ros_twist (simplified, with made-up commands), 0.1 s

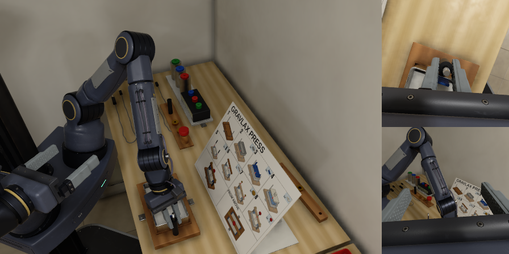R 357 -176 497, 14 99 -7, 97 -13 19, 110. L 478 -14 89, 30 -21 -93, -57 -82 0, 18. Base. Camera 774 -526 993, -30 68 -67, 93 36 -5

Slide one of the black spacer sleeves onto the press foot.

right_twist: {linear: {x: 0.000, y: 0.000, z: 0.000}, angular: {x: 0.00, y: 0.00, z: 0.00}}
right_gripper: {position: 0.110}
left_twist: {linear: {x: 0.000, y: 0.003, z: -0.006}, angular: {x: 0.00, y: 0.00, z: 0.00}}
left_gripper: {position: 0.000}
cmd_vel: {linear: {x: 0.000, y: 0.000}, angular: {z: 0.00}}
